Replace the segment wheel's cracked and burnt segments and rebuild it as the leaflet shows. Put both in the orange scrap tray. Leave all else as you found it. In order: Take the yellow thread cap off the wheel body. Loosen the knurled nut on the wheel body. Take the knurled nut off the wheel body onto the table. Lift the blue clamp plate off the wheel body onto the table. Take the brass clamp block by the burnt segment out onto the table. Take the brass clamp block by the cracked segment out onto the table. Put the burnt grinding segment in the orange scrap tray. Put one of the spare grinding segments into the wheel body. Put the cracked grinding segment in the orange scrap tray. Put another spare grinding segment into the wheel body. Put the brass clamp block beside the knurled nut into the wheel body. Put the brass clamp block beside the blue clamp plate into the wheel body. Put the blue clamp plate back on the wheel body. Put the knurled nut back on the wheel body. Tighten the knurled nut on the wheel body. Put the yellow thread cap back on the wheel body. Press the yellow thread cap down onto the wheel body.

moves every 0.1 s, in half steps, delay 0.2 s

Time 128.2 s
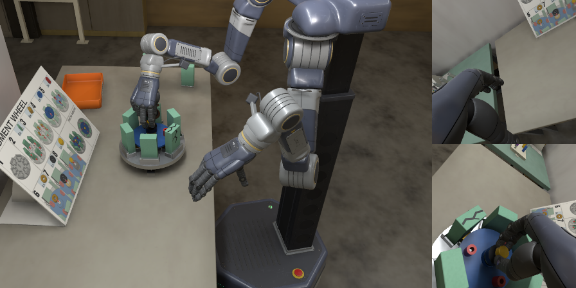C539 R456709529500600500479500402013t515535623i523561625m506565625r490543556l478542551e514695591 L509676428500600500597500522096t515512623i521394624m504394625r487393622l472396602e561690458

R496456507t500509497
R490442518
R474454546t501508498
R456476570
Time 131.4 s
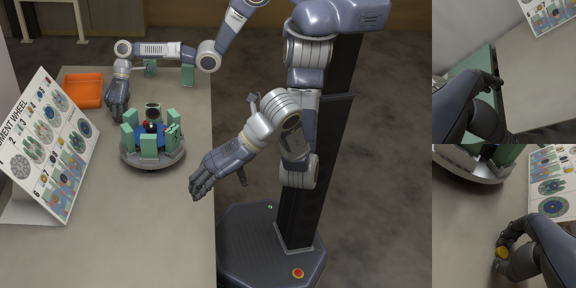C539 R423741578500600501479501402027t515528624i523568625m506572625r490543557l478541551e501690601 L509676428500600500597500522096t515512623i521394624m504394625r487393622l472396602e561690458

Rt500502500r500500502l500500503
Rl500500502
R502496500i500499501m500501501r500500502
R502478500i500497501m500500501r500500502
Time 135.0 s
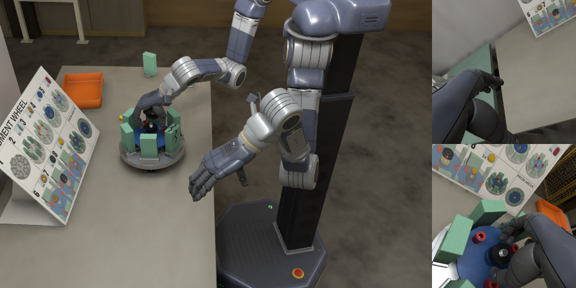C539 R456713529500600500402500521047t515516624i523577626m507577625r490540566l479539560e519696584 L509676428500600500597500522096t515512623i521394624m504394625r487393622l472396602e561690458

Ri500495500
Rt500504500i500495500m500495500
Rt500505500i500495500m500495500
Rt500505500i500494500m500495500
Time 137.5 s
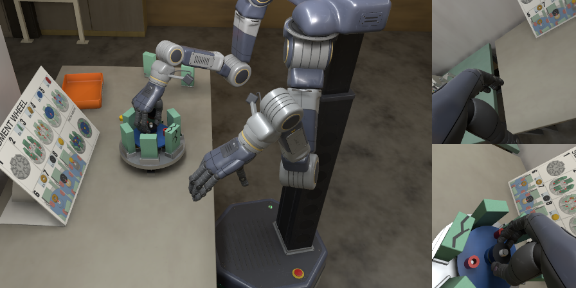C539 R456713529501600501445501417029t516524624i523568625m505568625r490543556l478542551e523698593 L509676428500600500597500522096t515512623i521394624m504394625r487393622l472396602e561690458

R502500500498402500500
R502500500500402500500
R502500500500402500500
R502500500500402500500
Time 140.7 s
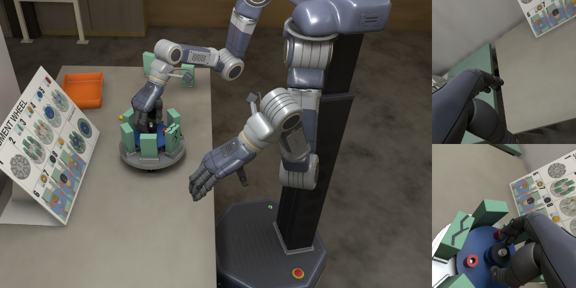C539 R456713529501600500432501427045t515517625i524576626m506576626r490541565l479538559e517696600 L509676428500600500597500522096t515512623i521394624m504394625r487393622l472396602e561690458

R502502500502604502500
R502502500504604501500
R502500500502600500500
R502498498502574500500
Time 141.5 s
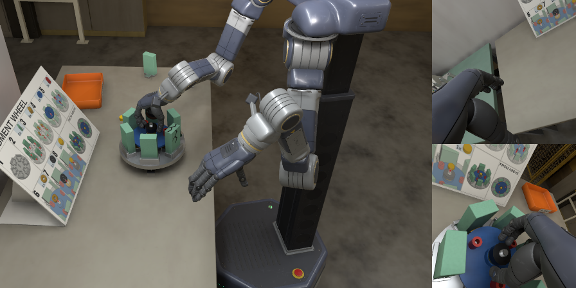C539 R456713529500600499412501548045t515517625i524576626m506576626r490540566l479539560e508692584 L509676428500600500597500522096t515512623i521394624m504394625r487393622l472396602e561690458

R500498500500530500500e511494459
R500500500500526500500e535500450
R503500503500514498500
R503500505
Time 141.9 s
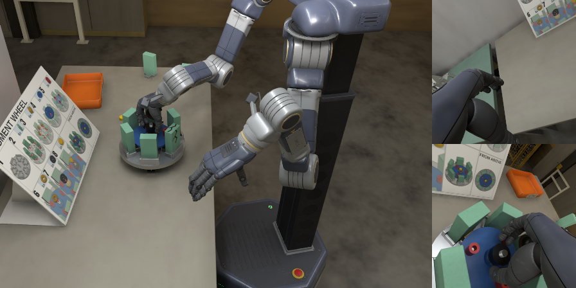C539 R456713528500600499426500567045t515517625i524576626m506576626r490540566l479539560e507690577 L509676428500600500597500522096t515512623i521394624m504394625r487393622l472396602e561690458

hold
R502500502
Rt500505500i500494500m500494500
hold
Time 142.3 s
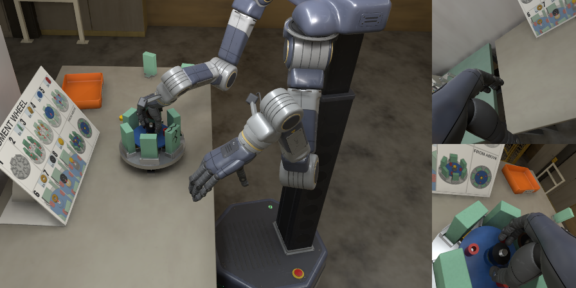C539 R456713529500600499429501570045t515517625i524576626m506576626r490540566l479539560e510691574 L509676428500600500597500522096t515512623i521394624m504394625r487393622l472396602e561690458

R502498500500498502500t500505500i500494500m500494500
R502498502500496502500t500505500i500494500m500494500
R502498502500494500500i500499500m500499500
R502498502500490500500t500505499i499497499m500497499
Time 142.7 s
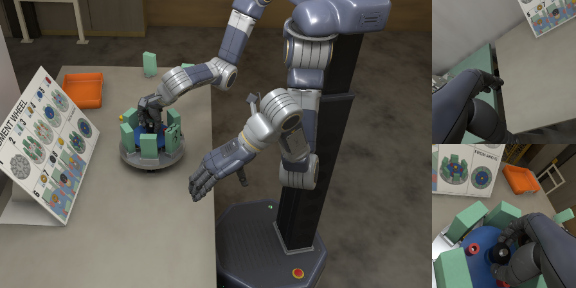C539 R456713529500600499428500569034t515522625i524571626m506571626r490540566l479539560e511691574 L509676428500600500597500522096t515512623i521394624m504394625r487393622l472396602e561690458

R502498502500480500500t500513497i499493498m500493497r500500498l500500498
R502498502500458500500t501520494i499488497m500489496r500500497l501500497
R502498502500436500500t501521494i499488497r500500497
R502498502500416500500t501522494i498487497m499488496r500500497l501501497
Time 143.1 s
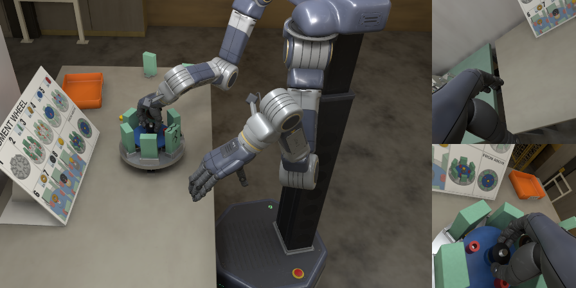C539 R456713529500600500419500559032t516523624i524570626m506569626r490540565l479539558e512692576 L509676428500600500597500522096t515512623i521394624m504394625r487393622l472396602e561690458

R502500502498402500500r500500497
R502500502498396500500r500500497l500500498
R502500502500396500500i499488497m500490496r500500497l500500498
R502500502500396500500
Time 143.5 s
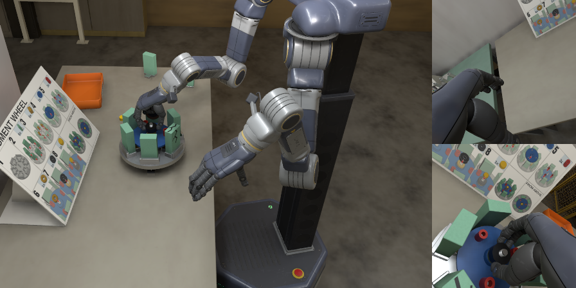C539 R456713529501600500400501496030t516523624i524569626m506568625r490540561l479540555e519696588 L509676428500600500597500522096t515512623i521394624m504394625r487393622l472396602e561690458

R502500502498394500500t500522494r500501497l500501498
R502500502498394500500
R502500502498396500500
R502500502500396500500m500490497r499501499l500501499
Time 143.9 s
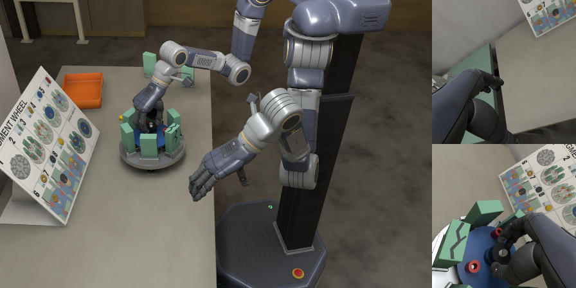C539 R456713529501600500434501425030t516523624i524569626m506568625r490541558l479541553e523698594 L509676428500600500597500522096t515512623i521394624m504394625r487393622l472396602e561690458

R502500502500394500500
R502500502500394500500
R502500502500394498500r500502499
R502500500500394498500
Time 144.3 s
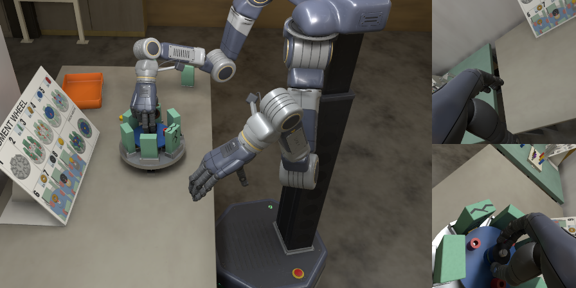C539 R456713529500600501508501400030t516523624i524569626m506568625r490542557l478542551e510694593 L509676428500600500597500522096t515512623i521394624m504394625r487393622l472396602e561690458

R502500500500394498500
R502500502500394498500
R502500500500396500500
R502500500502404500500e438428466
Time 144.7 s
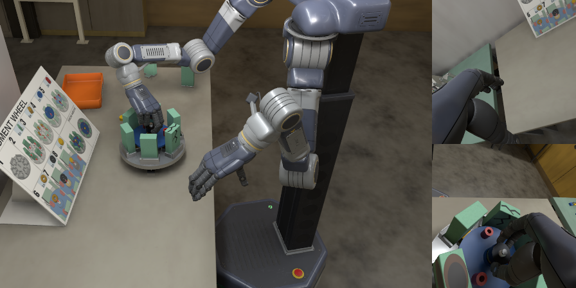C539 R456713529500600500578500437030t516523624i524569626m506568625r490543556l478542551e491683589 L509676428500600500597500522096t515512623i521394624m504394625r487393622l472396602e561690458

R502498500502412500500e437420478
R502500502502442500500e458442487
R502500502500478500500
Rt498522494
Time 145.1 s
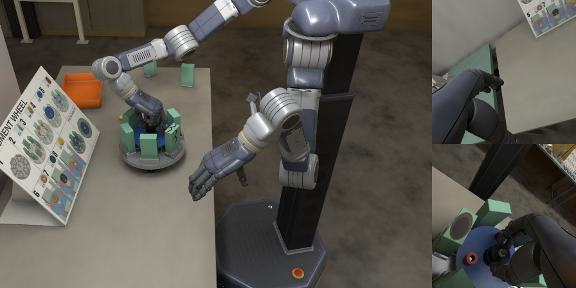C539 R456713529500600500600500501030t517523624i524569626m506568625r490543556l478542551e478668583 L509676428500600500597500522096t515512623i521394624m504394625r487393622l472396602e561690458

hold
Rt498519495i498490497m500492497
R500500500502502500500t499508498i499496499m500497499
R500498500502504500500t501499500i500501500m500501500e496492501
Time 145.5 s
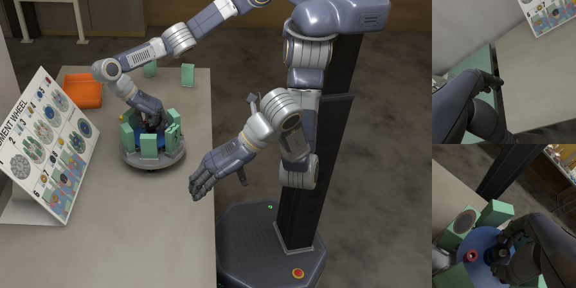C539 R456713529500600500600500505030t516523624i524569626m506568625r490543556l478542551e476665582 L509676428500600500597500522096t515512623i521394624m504394625r487393622l472396602e561690458

R502498500500506500500t501498500i500501500m500501500e494492507
R502498502500508500500t500497500i500502500m500502500e496494509
R502498502500528500500t500496500i500503500m500503500e502508521
R502498502500552500500t499495500i500506500m500506500r500498503l500498502
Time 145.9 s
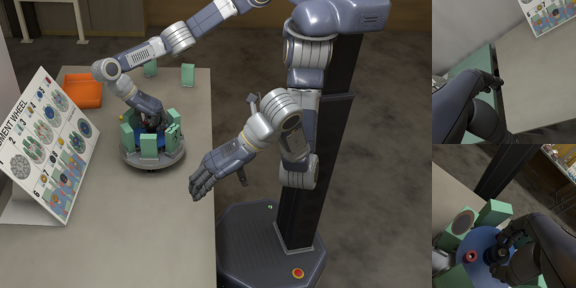C539 R456713528500600500600500502034t517521624i524571626m506570626r490543556l478542551e475664583 L509676428500600500597500522096t515512623i521394624m504394625r487393622l472396602e561690458

R503500505500576500500t499497500r500499503l501498503
R501500504500594500500t499499500r500498506l501498506
R501500504500604500500i499500500r500500504
R502498502500606500500t499501500r500500502
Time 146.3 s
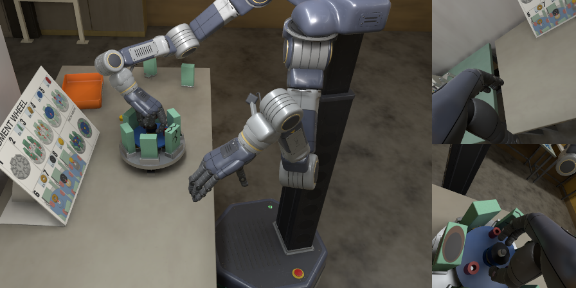C539 R456713528500600501590500457045t516517624i524577626m506576626r490542559l479540554e478670591 L509676428500600500597500522096t515512623i521394624m504394625r487393622l472396602e561690458

R502498502500606500500r500500502l500500502
R502498500500604500500r500500502l500500502
R504500501500604500500
R503500503500606500500r500500502
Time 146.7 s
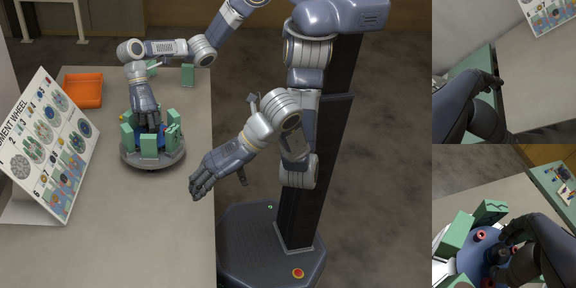C539 R456713529501600501530501405044t515517624i523576626m506576626r490541563l479539558e493685602 L509676428500600500597500522096t515512623i521394624m504394625r487393622l472396602e561690458

R502498502500606500500
R502498500502606500500r500499501
R502500500502604500500r500499501
R502502500502604500500
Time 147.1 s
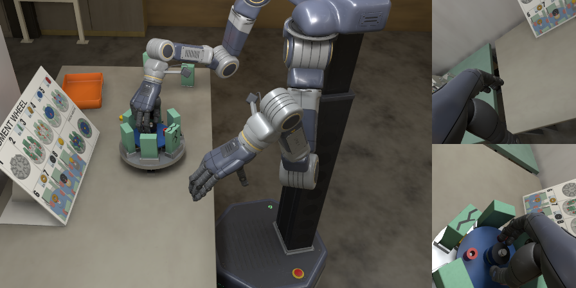C539 R456712529501600500451500413044t515517624i523576626m506576626r490541565l479539559e513695602 L509676428500600500597500522096t515512623i521394624m504394625r487393622l472396602e561690458

R504502501502604500500
R502500500502606500500
R502500500502606500500
R502500500504604501500
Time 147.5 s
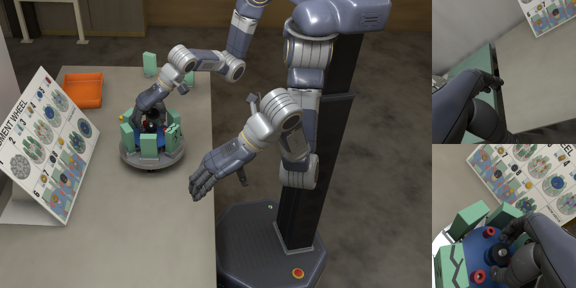C539 R456713529501600499403501475044t515517624i523576626m506576626r490540566l479539559e519697597 L509676428500600500597500522096t515512623i521394624m504394625r487393622l472396602e561690458

R502498500504580501500
R502498498502550500500
R504500501502536498500
R503500503502532498500
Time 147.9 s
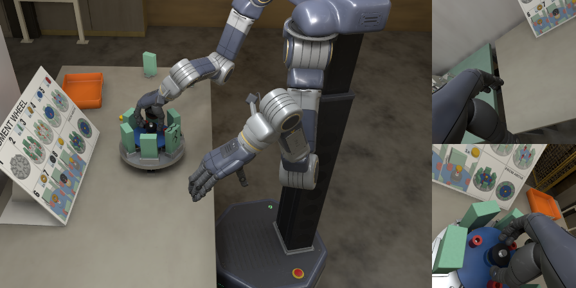C539 R456712529500600499409500541044t515517624i523576626m506576626r490540566l479539559e509693586 L508676428500600500597500522096t515512623i521394624m504394625r487393622l472396602e561690458

R502498502500530500500
R500496500500532500500e517496457
R502498500500528500500e540502447
R506502501500514500500
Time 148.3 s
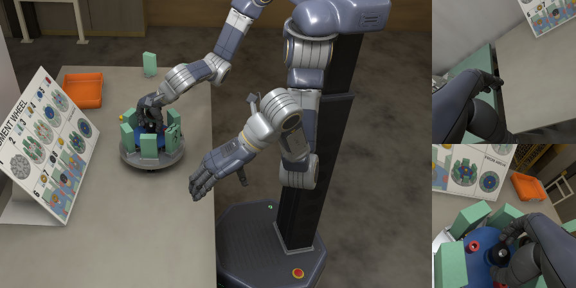C539 R456712529499600499422500563044t515517624i523576626m506576626r490540566l479539559e506690580 L509676428500600500597500522096t515512623i521394624m504394625r487393622l472396602e561690458

hold
hold
hold
Rt500505500i500494500m500494500
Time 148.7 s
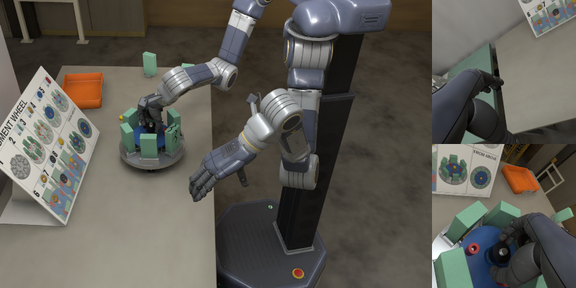C539 R456713529500600499429500570044t515518624i523576626m506576626r490540566l479539559e511691574 L509676428500600500597500522096t515512623i521394624m504394625r487393622l472396602e561690458

R502498502500498500500
R502498502500496500500t500505500i500494500m500494500
R502498502500494500500t500504500i500494500m500494500
R502498502500490500500t499500500i500499500m500498499
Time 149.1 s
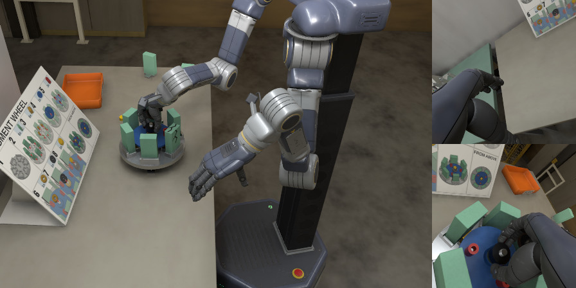C539 R456712529500600499428500569035t515521624i523571626m506571626r490540566l479539559e511691574 L509676428500600500597500522096t515512623i521394624m504394625r487393622l472396602e561690458

R502500502500482500500t500507499i500496499m500495498r500500499
R502500500500464500500t501516496i499492498m500492497r500500497l500500497
R502498500500442500500t501522494i499489497m500490496l501500497
R502498502500420500500m500490496r500500497
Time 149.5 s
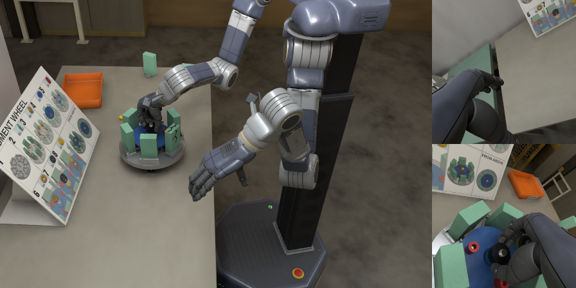C539 R456713529500600500420500560032t516522625i524569626m506570626r490540565l479539559e512692576 L509676428500600500597500522096t515512623i521394624m504394625r487393622l472396602e561690458

R502500502498404500500t500518495r500500497l501501498
R502498502498396500500t500516496i499491498m500491497l501500498
R502498502500394500500t501518495i499490497m500490497r500500497l500500498
R502500502500396502500t501521494i499489497m500489496l500500498
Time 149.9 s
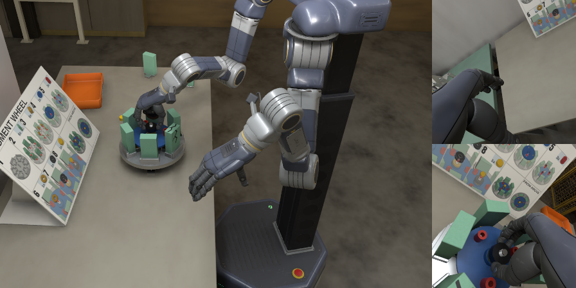C539 R456713529501600500400501500030t516524624i524568625m506569625r490540561l479540556e519696587 L509676428500600500597500522096t515512623i521394624m504394625r487393622l472396602e561690458

R502500502498396500500t501522494r500501497l500500498
R502498502498394500500l500501498
R502500502498394500500r500501498
R502500502500396500500
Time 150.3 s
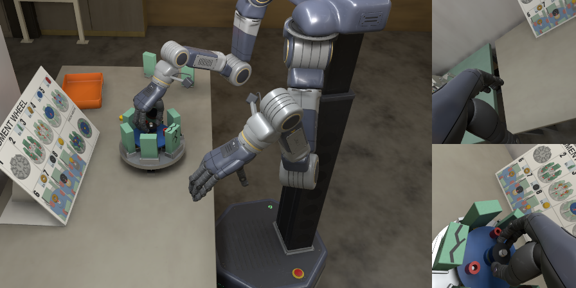C539 R456713529501600500431501428030t516524624i524568625m506569625r490541558l479540553e524698594 L509676428500600500597500522096t515512623i521394624m504394625r487393622l472396602e561690458

R502498500500396500500
R502498500500394500500m500489497r499501499l500501499
R502500502498394500500
R502500502498394498500
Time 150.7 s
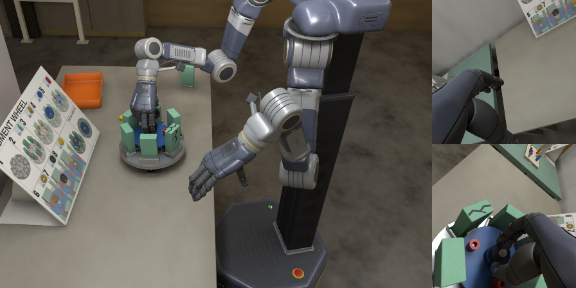C539 R456713529500600501504501400030t516523624i524568625m506569625r490541557l479541552e511694593 L509676428500600500597500522096t515512623i521394624m504394625r487393622l472396602e561690458

R502500500500394498500
R502500500502394500500
R502500502502396500500
R502498500500402500500e438430466
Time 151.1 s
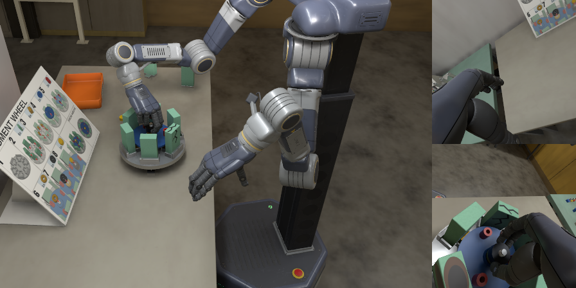C539 R456712529500600500575500434030t517523624i524568625m506568625r490542556l478542551e492684589 L509676428500600500597500522096t515512623i521394624m504394625r487393622l472396602e561690458

R502498500500408500500e435420478
R502500502502434500500e452434486
R502500502502472500500
hold
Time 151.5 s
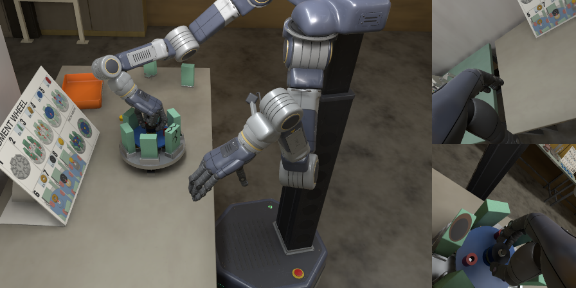C539 R456712529500600500600500499030t518524624i525568625m506569626r490542556l478542551e478669583 L509676428500600500597500522096t515512623i521394624m504394625r487393622l472396602e561690458

Rt498522494i498489497r500501499
Rt498521494m500490496
Rt499510498i499495499m500495499
R502498502500504500500t501500500i501500500m500499500r500499500e495494503
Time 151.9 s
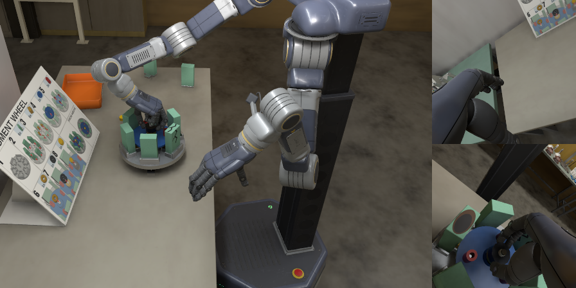C539 R456712529500600500600500506030t517524624i524568625m506569626r490542556l478542551e476665582 L509676428500600500597500522096t515512623i521394624m504394625r487393622l472396602e561690458

R502498502500506500500t501498500i500502500m500501500e492492507
R502498502500508500500t501497500i500503500m500503500e494494507
R502498502500524500500t500497500i500504500m500504500e501506516
R502500502500546500500t499495500i500506500m500506500r500499502l500499502
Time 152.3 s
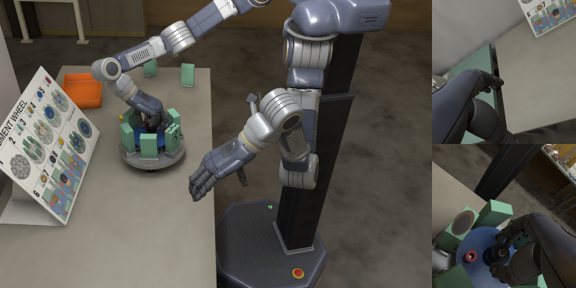C539 R456712529500600500600500502034t517521624i525570625m507570626r490542556l478542551e475664583 L509676428500600500597500522096t515512623i521394624m504394625r487393622l472396602e561690458

R501500504500570500500t498497500i499504500r500499506l500499503
R501498504500592500500r500499505l501497504
R502498502500602500500m500501499l501499505
R502500502500606500500m500500499r500500502e565564557
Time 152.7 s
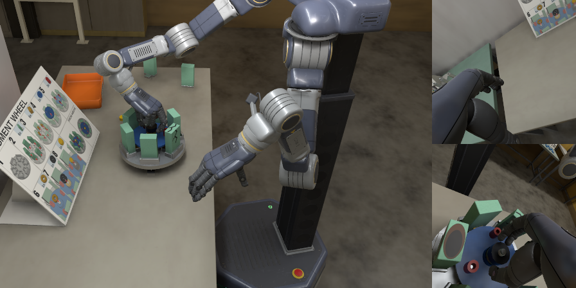C539 R456712529500600501592500461044t516517624i524576625m507576626r490540560l478540553e477669590 L509676428500600500597500522096t515512623i521394624m504394625r487393622l472396602e561690459

R503500503500606500500r500500502l500500503
R503498503500606500500r500500502
R502498500500606500500r500500502l500500502e593558506
R502498500500604500500r500500502
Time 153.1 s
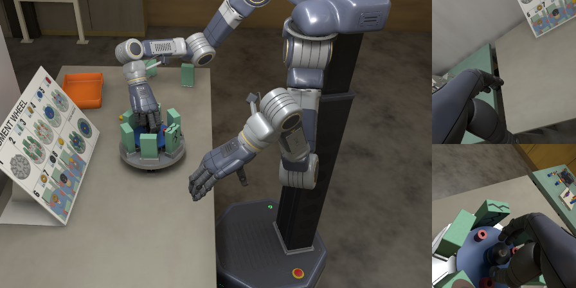C539 R456712529500600501534501406044t516517624i524576625m507576625r490540563l479539558e492684602 L509676428500600500597500522096t515512623i521394624m504394625r487393622l472396602e561690458

R502500500500604500500r500500502
R502500502502606500500
R503500503502606500500
R502500500502604502500
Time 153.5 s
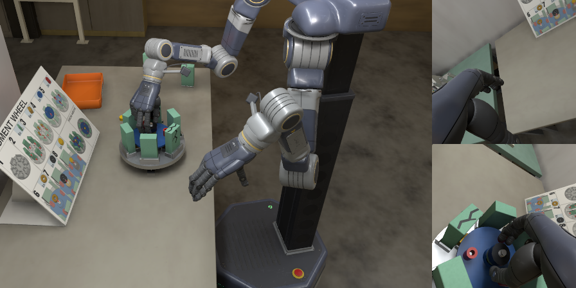C539 R456712529501600500455500411044t516517624i524576625m507576625r490540565l478539560e512695602 L509676428500600500597500522096t515512623i521394624m504394625r487393622l472396602e561690458

R502502500502604500500
R502502500502606500500
R502500500502606500500
R502500500502606500500
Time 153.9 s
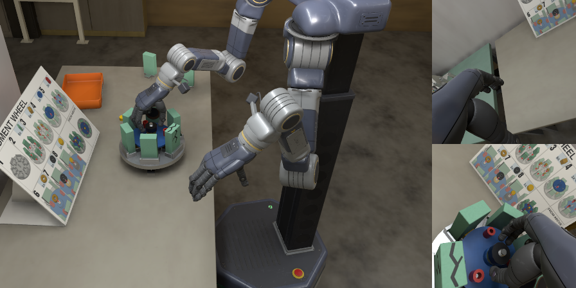C539 R456712529501600499404501471044t516517624i524576625m507576625r490540566l478539560e519697598 L509676428500600500597500522096t515512623i521394624m504394625r487393622l472396602e561690458

R502498500504586501500
R502498498504556501500
R504498501502538498500
R503498503500534498500
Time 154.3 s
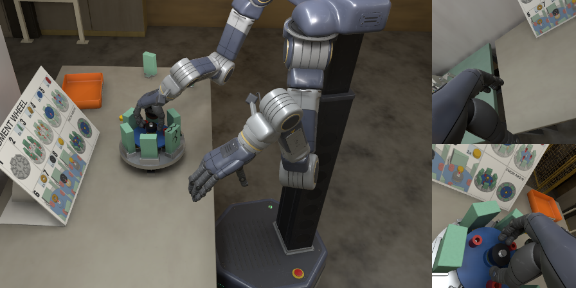C539 R456712529499600499408500540044t516517624i524576625m507576625r490540566l478539560e509693587 L508676428500600500597500522096t515512623i521394624m504394625r487393622l472396602e561690458

R502498500500534500500
R500498500500532500500e521496451
R502500502500526498500e544504446
R505502503502514498500
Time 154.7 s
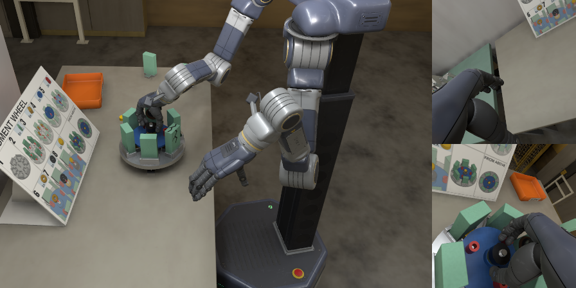C539 R456712529499600499423500563044t516517624i524576625m507576625r490540566l478539560e505690580 L509676428500600500597500522096t515512623i521394624m504394625r487393622l472396602e561690458

hold
hold
Rt499503500i500497500m500498500
R502500502498496500500t499505500i500495500m500495500
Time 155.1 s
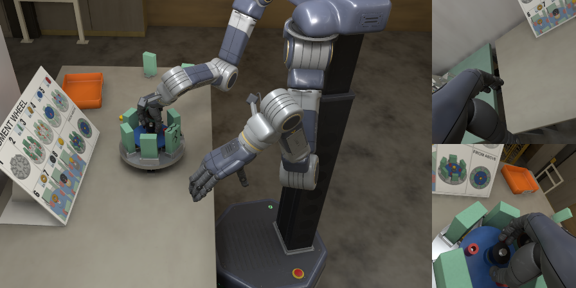C539 R456712529500600500429500570044t516517624i524576625m507576625r490540566l478539560e511691573 L509676428500600500597500522096t515512623i521394624m504394625r487393622l472396602e561690458

Rt500505500i500495500
R502498502500494502500t500505500i500495500m500495500
R502498502500490502500t500504500i500495500m500495500
R502498502500484500500t500499500i500499500m500495500
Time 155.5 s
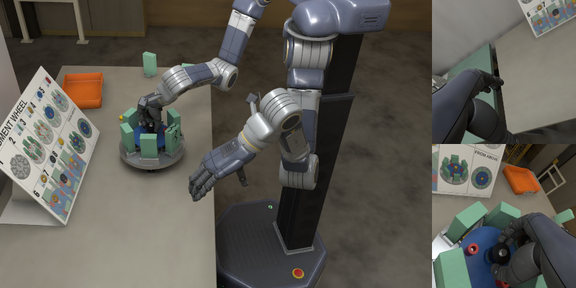C539 R456712529500600499427501569035t515521624i524571626m507572625r490540566l478539560e511691573 L509676428500600500597500522096t515512623i521394624m504394625r487393622l472396602e561690458

R502500502500464500500t500505499i499497499m500499499
R502500500500442500500t500514497i499493498m500496498r500500498l501500498
R502500500500420500500t501517496i499492498m500495498r500500497
R502498502500402500500r500500497l501500497
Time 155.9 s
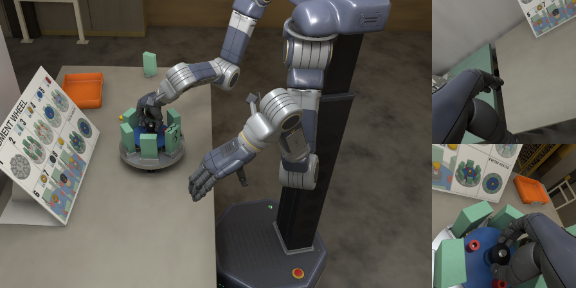C539 R456712529500600500414500551032t515522624i524569625m506570625r490540566l478539560e513693577 L509676428500600500597500522096t515512623i521394624m504394625r487393622l472396602e561690458

R502498502498396500500t501517496i499491498m500493498r500500497
R502500502498396500500t501519496i499490498m499491498r500500497l501500498
R502500502500396500500t501521494i499489497m499491497r500500497l500500498
R502500502500394502500m500491497r500500497l500500498
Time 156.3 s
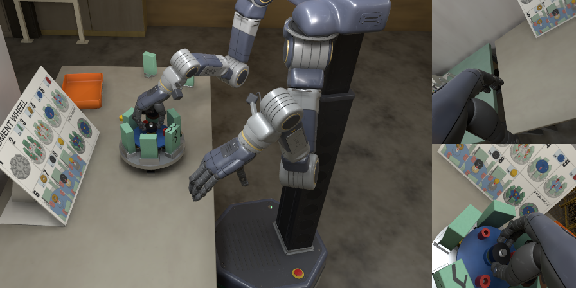C539 R456712529501600500402501480030t515524624i524569625m506569625r490540562l479539556e521697589 L509676428500600500597500522096t515512623i521394624m504394625r487393622l472396602e561690458

R502500502500394502500i498489497l500500498
R502500502500396500500r500501497l500501498
R502500500498396500500
R502500500498394500500
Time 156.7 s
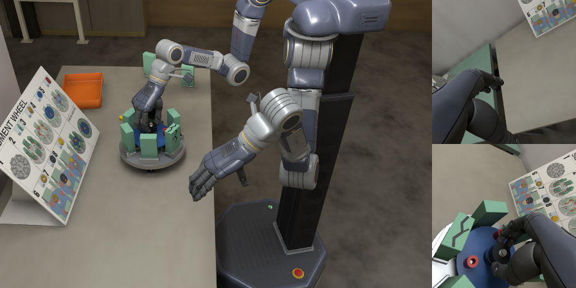C539 R456712529500600501447501415030t516524624i524568625m506569625r490540559l479539554e522698593 L509676428500600500597500522096t515512623i521394624m504394625r487393622l472396602e561690458

R502500500500394498500r499501499l500501498
R502500500500394498500
R502498500500394500500
R502498500500394500500t499521494r500502499
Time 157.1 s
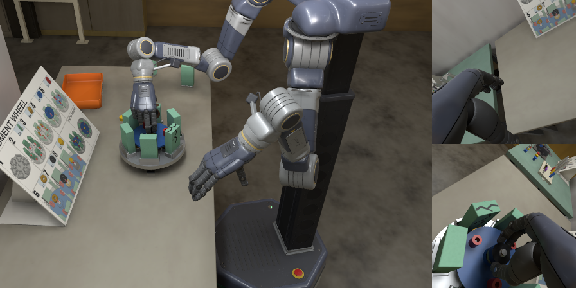C539 R456712529500600500524500403030t516524624i524568625m506569625r490541557l478541552e506693592 L509676428500600500597500522096t515512623i521394624m504394625r487393622l472396602e561690458

R502500500500394500500
R502500500502394500500
R502498498502400500500e433424469
R502498498502408500500e432414483
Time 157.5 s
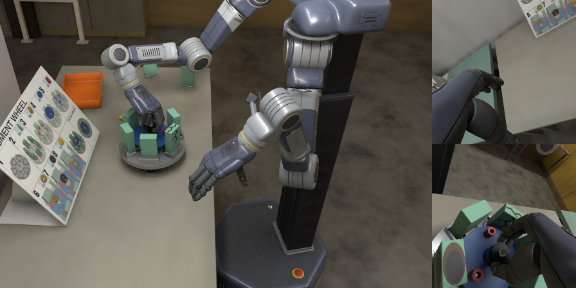C539 R456712529499600500587500450030t516524624i524569625m506569625r490543556l478541551e489681587 L509676428500600500597500522096t515512623i521394624m504394625r487393622l472396602e561690458

R502498502502436498500e452432488
R502498502502472498500
hold
hold
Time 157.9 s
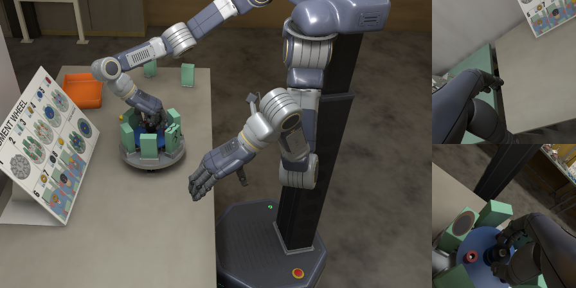C539 R456712529500600500600500504030t516524624i524569625m506569625r490543556l478541551e476665583 L509676428500600500597500522096t515512623i521394624m504394625r487393622l472396602e561690458

Rt499520494
R502498500500502502500t499510498i499495499m500496499
R502498500500504502500t500499500i500501500m500501500e494494507
R502498500500506500500t500498500i500501500m500501500e492490509
